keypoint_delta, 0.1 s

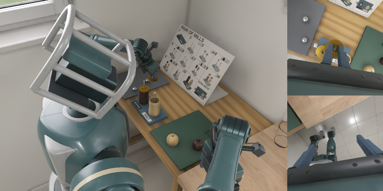R 204 653 394, 0 100 0, 32 0 -95, 110. L 60 771 1032, 33 90 28, 65 0 -76, 15. Base. Camera 977, 1 66 75, 100 -2 0

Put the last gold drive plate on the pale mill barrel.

R500500500 L504492456492501507512501486 B500500500
